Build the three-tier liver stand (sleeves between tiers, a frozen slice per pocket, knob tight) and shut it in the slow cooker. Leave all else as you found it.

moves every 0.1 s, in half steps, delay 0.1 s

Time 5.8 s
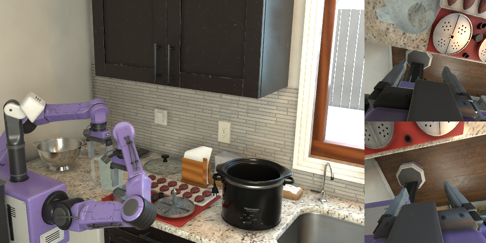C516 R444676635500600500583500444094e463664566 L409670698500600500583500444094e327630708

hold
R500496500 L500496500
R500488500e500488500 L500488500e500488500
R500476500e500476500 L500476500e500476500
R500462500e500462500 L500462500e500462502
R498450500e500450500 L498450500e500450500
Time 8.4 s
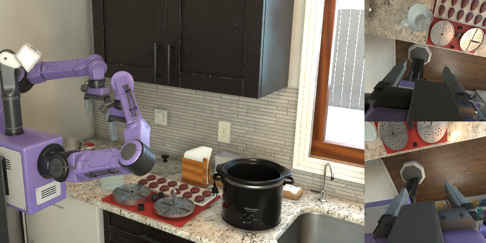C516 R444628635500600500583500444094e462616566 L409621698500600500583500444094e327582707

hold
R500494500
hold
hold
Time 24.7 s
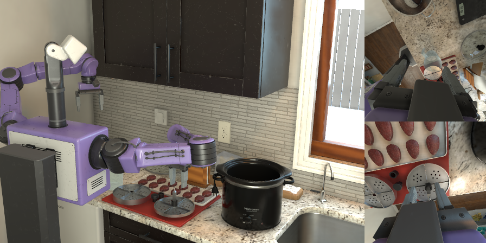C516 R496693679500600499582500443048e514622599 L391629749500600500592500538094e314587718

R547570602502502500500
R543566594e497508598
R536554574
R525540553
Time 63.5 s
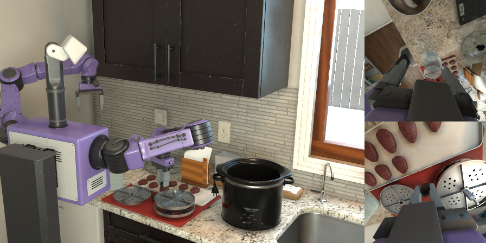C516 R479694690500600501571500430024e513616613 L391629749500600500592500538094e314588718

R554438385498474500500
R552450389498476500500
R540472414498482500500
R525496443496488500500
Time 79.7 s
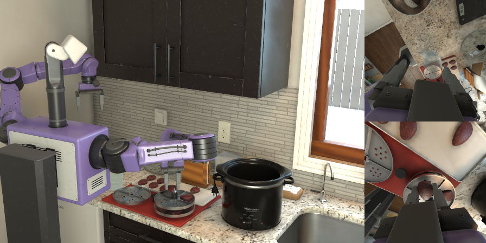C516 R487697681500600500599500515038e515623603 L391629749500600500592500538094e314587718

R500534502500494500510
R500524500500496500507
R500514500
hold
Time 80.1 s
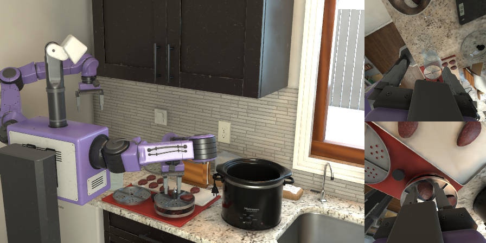C516 R488701681500600500598501518045e515624605 L391629749500600500592500538094e314587718

hold
hold
R498486502
R494470506500502500507
R484458531500514500500
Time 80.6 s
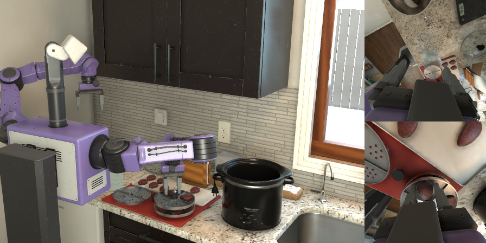C516 R487701681499600500598501518045e515623605 L391629749500600500592500538094e314587718

R473460555500526500500
R460480582500538500500
R451504599500546500496e480474617
R446522609500550500500e473484628
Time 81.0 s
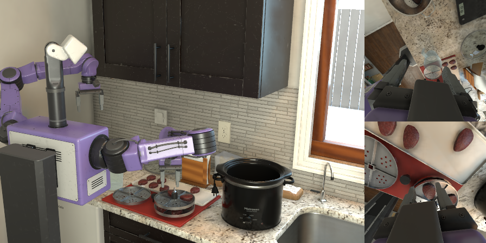C516 R483696690500600500600500504052e513618617 L391629749500600500592500538094e314587718

R444530611500552500500e465494628
R444532611502554500500e455500629
R444534609502554500500e448504621
R445534607502552500500e442508613
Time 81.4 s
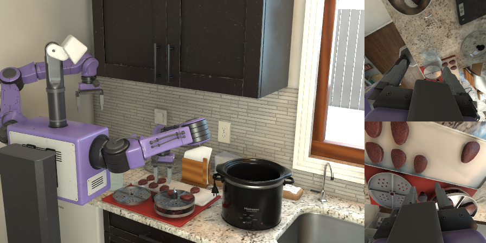C516 R475700707500600499597500476048e507617638 L391629749500600500592500538094e314587718

R447532601502548500500e439512603
R458526582502538500500e448514581
R469518562502528500500e461514556
R484510535
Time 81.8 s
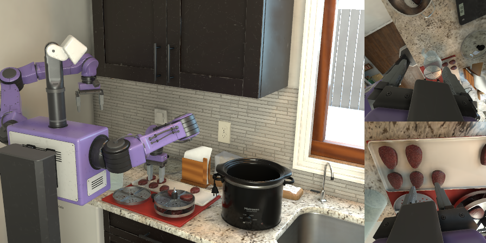C516 R467705722500600499588500453048e498619652 L391629749500600500592500538094e314587718

R493506516502508500500
hold
hold
R500500500
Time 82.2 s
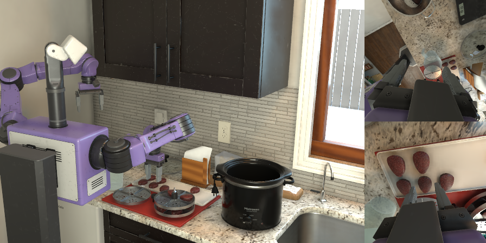C516 R465706725500600500585500448048e496620654 L391629749500600500592500538094e314588718

hold
R500506500
R502516502
R502528502
R502534502
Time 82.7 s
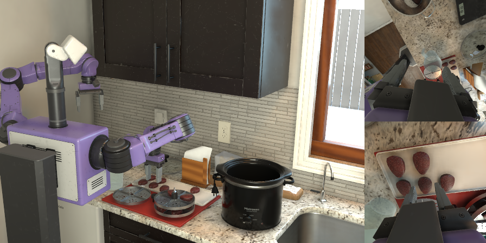C516 R465708725500600500585500448048e496621654 L391629749500600500592500538094e314588718

R502532502
hold
R500510500
hold
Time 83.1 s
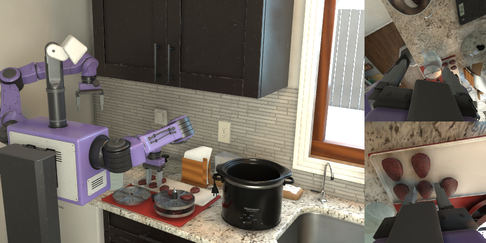C516 R466712726500600500585500448048e496623655 L391629749500600500592500538094e314588718

R500500498500500500487
hold
hold
R500500500
R500500500500500500496
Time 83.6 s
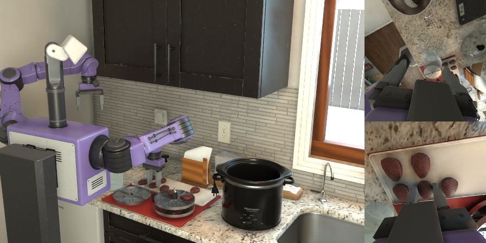C516 R466712726500600500585500448038e496623655 L391629749500600500592500538094e314588718

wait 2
R500486498
R502470496
R507440482e517468473
R514418461e529456450
R524414431e544452424
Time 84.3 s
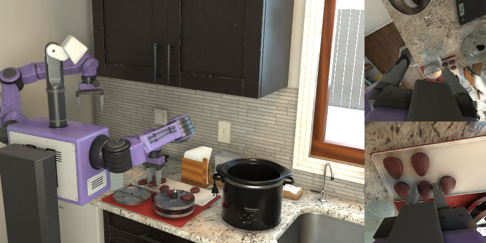C516 R466706724500600500585500448038e498619652 L391629749500600500592500538094e314588718

R535422404e551454403
R544438384e556464383
R548448373e553474371
R549456369498502500500e549488361
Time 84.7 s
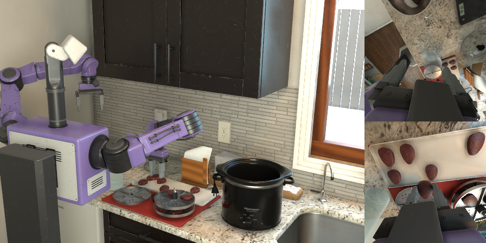C516 R472694710500600501585500448038e507612635 L391629749500600500592500538094e314588718

R547458367e540500354
R547458367e532514348
R547458367
R549458367
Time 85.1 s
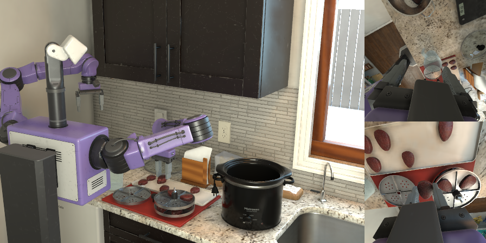C516 R480688689500600501585501447038e513613611 L391629749500600500592500538094e314588718

R549462365
R547476367
R545498371
R538538392
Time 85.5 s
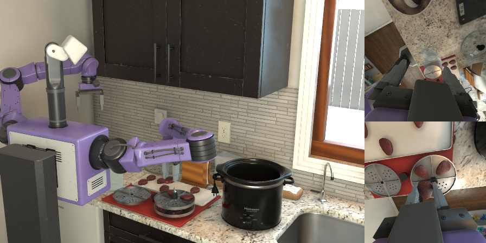C516 R488682668500600501585501447038e512626585 L391629749500600500592500538094e314588718

R528568418
R517578449
R509566474
R503540490
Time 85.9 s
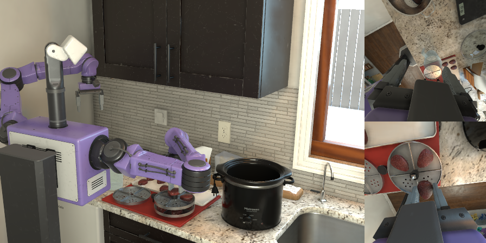C516 R492691656500600500585500447038e507639573 L391629749500600500592500538094e314588718

hold
hold
R500502500
hold
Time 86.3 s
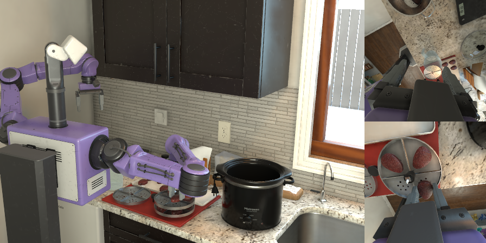C516 R493695655500600500585500447038e506640572 L391629749500600500592500538094e314588718

hold
R500512502
R500524502
R500532502
R500534502500500500510
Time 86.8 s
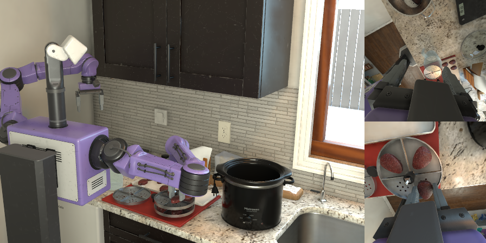C516 R493697655500600500585500447038e507640573 L391629749500600500592500538094e314588718

R500526500500500500506
hold
hold
hold
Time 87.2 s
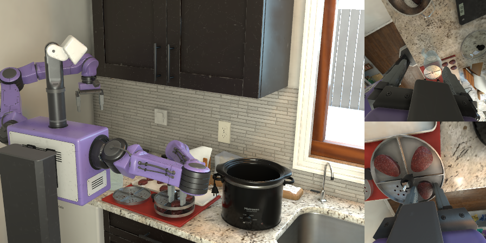C516 R493701656500600500585500447044e507639573 L391629749500600500592500538094e314588718

hold
R498486500
R498468500
R500436500
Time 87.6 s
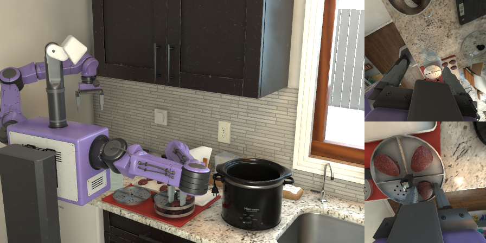C516 R493699656500600500585500447044e507639573 L391629749500600500592500538094e314588718

R502410504500500500504
R509400524
R519412549
R530456581500500500500
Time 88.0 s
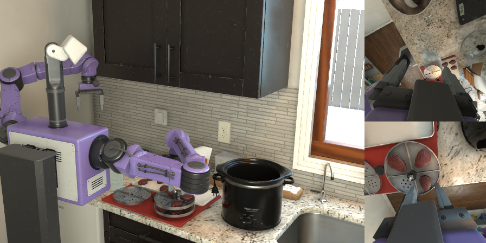C516 R494685658500600500585500447048e509636576 L391629749500600500592500538094e314588718

R537502604
R542538618
R546554622e520432625
R546558624
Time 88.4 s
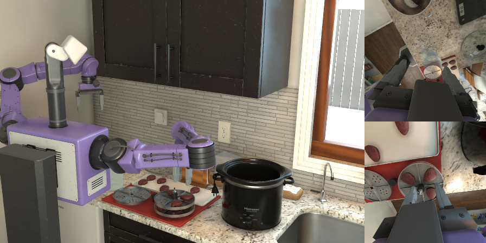C516 R500687675500600499585500447048e513621593 L391629749500600500592500538094e314588718

R546560624
R547562626
R547562626
R544560622e484518625
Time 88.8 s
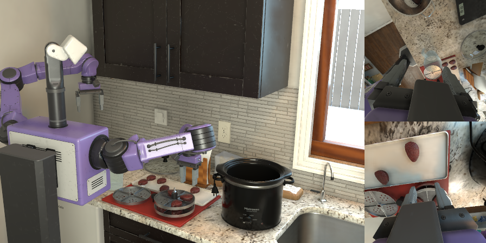C516 R507697695500600499585500447048e513616615 L391629749500600500592500538094e314588718

R542556612e480528613
R533546588
R523534563
R514520535
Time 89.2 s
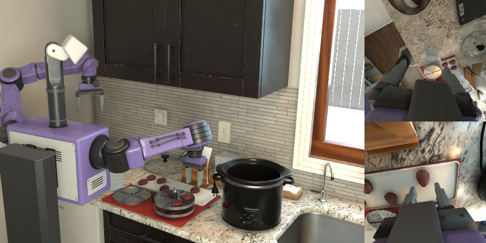C516 R512704709499600499585500447048e511619629 L391629749500600500592500538094e314588718

R509510518
hold
hold
hold
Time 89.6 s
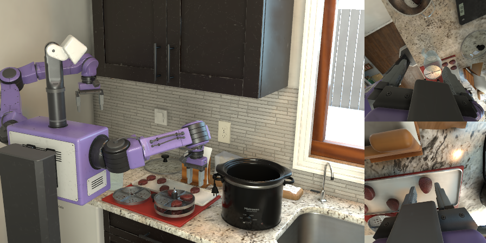C516 R514705713500600500585500447048e509621634 L391629749500600500592500538094e314588718

hold
R500512498
R500524498
R500536498
R502538498
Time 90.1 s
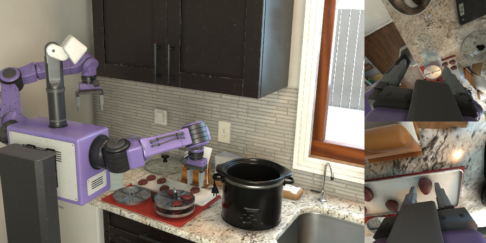C516 R514708712500600500585500447048e509622634 L391629749500600500592500538094e314588718

R502530498
hold
hold
R498500500500500500487
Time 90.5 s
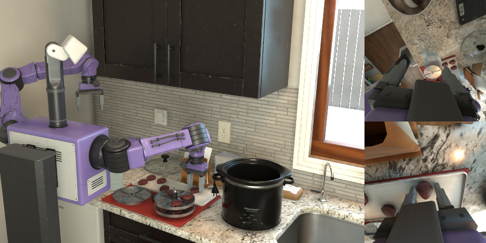C516 R514712712500600500585500447048e509624635 L391629749500600500592500538094e314588718

R498500500
hold
R500500500
R500500500500500500496
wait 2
R498486498
R494468492
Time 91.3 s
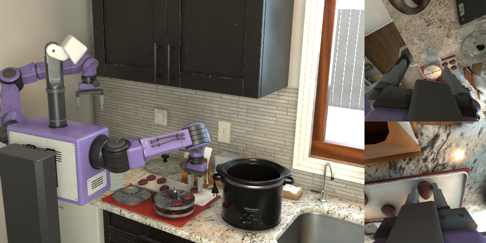C516 R514712712500600500585500447038e509623635 L391629749500600500592500538094e314588718

R478446471500504500500e512474459
R459432446500506500500
R440426421500510500500
R427426406500512500500
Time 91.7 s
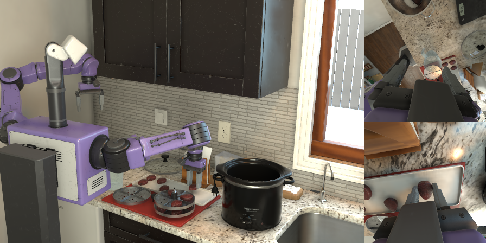C516 R510704708500600501584500446038e511618627 L391629749500600500592500538094e314588718

R421428396498514500500e513470397
R416432392498514502500
R416434392498514502500
R416434392498514502500
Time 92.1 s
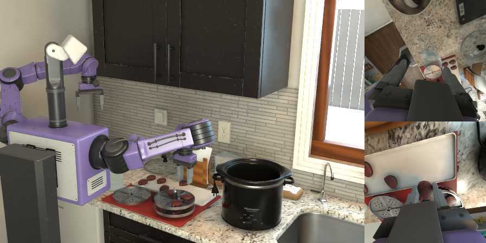C516 R500694694501600501580500440038e513614614 L391629749500600500592500538094e314588718

R414442388498514500500
R414458390498514500500e497528406
R425504404498512500500
R440548423
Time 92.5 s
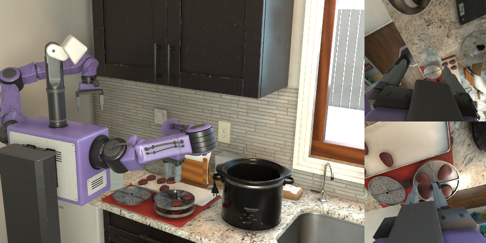C516 R485684674501600501575500434038e513617594 L391629749500600500592500538094e314588718

R461568450498506500500
R479562475
R491540490
hold
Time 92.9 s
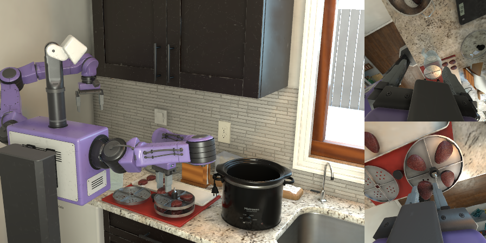C516 R479693666501600500573500431038e513621592 L391629749500600500592500538094e314588718

hold
hold
hold
hold
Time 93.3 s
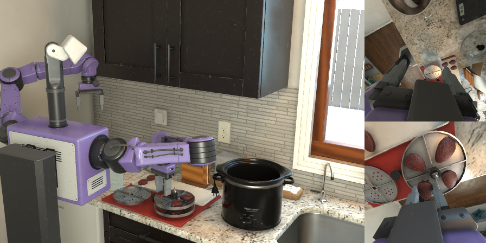C516 R479695666501600500573500431038e513622592 L391629749500600500592500538094e314588718

R498512502500500502500
R498522502
R498532502
R500534500500500500510
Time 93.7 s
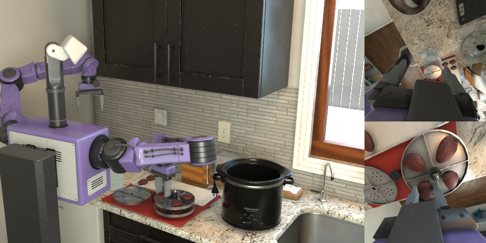C516 R479698666500600500573500431038e513622593 L391629749500600500592500538094e314588718

R500526500500500500506
hold
hold
hold
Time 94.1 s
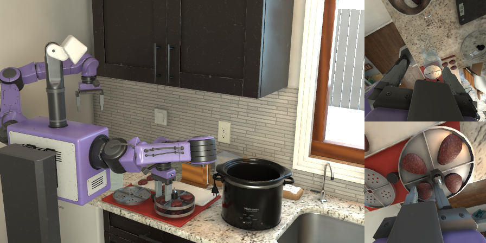C516 R479701666500600500573500431044e513622594 L391629749500600500592500538094e314588718

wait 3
R500486500
R496472502
R485458515500508500500
R467456530500516500504
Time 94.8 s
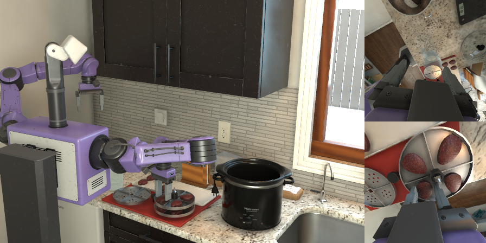C516 R478698667500600500572500431044e513621594 L391629749500600500592500538094e314588718

R445476553498528500500e497438596
R426502572498538500500e489436637
R410526585500544500500
R403538591500548502494
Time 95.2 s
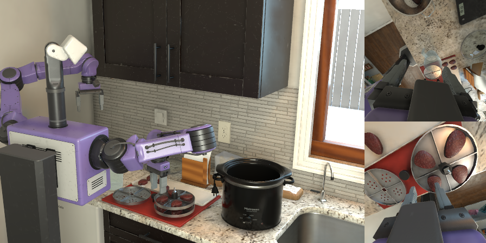C516 R470695675500600499561499421048e512611612 L391629749500600500592500538094e314588718

R399542593502548502500e451470667
R399542591502548502500e438482659
R400540589502546502500e433496644
R408538583502544502500e432504626
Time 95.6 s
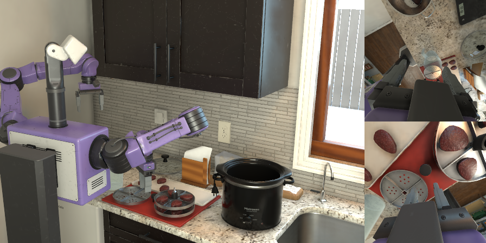C516 R455701689500600499538499408042e503606638 L391629749500600500592500538094e314588718

R425530566502536502500e443510595
R446522549502526502500e457510564
R469512528e474506535
Re487504517
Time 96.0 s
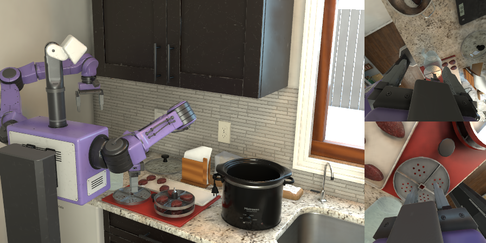C516 R443706699500600499520499402042e495608650 L391629749500600500592500538094e314588718

hold
hold
hold
hold
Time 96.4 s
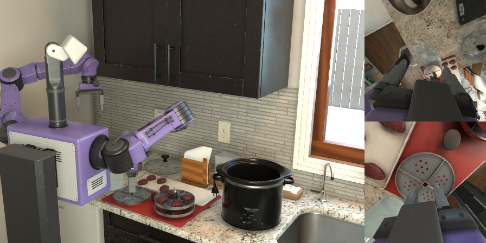C516 R442707700499600500519500402042e494608651 L391629749500600500592500538094e314588718

R500506500
R502514500500500498500
R502528500
R504538500e499520512
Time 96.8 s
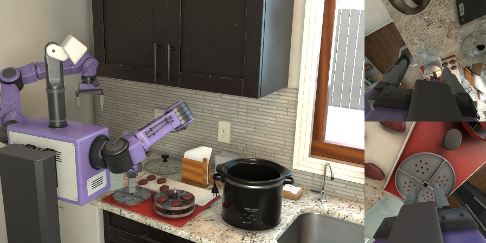C516 R442708700500600500519500402042e494608651 L391629749500600500592500538094e314588718

R502538498e499522512
R502530500e502522508
R500518500e500512506
hold
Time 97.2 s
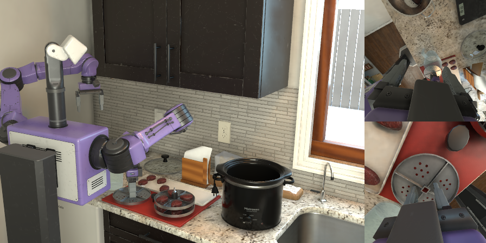C516 R443714700500600500519499402042e494611654 L391629749500600500592500538094e314588718

hold
R500500500502500500483
hold
hold
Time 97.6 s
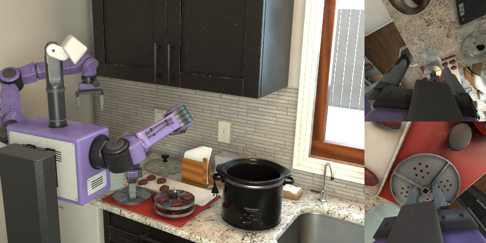C516 R443714700500600500519500402030e494612654 L391629749500600500592500538094e314587718

hold
hold
R500500500500500500492
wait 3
R500484500
R502466498
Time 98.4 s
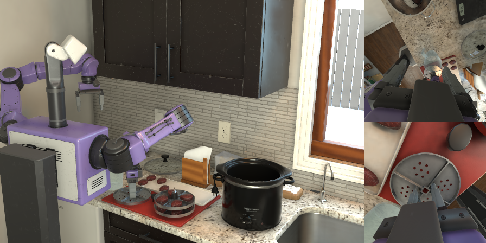C516 R443714700500600500519500402030e494611654 L391629749500600500592500538094e314587718

R508430494e510462467
R517402485e519448447
R537382472e530444420
R558380457e539448398
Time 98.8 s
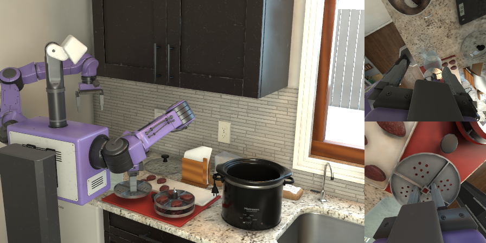C516 R445701699500600500519500402030e497604646 L391629749500600500592500538094e314587718

R581398442e550466377
R598418429e555486361
R612446420e556510351
R618464416e552532345
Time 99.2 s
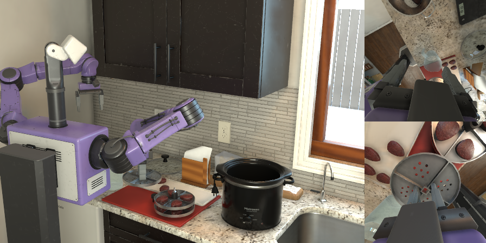C516 R459687689500600501519501402030e505601625 L391629749500600500592500538094e314588718

R622478412498502498500e544552342
R622484412e532570342
R618488414
R608492420
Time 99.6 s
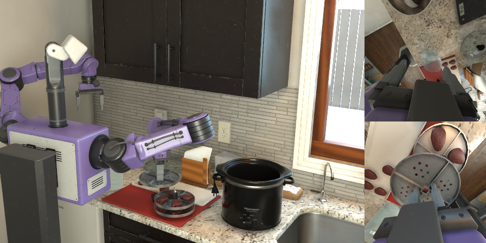C516 R479683676500600501518501402030e512610600 L391629749500600500592500538094e314588718

R583504438
R554518459
R529524478
R512524491
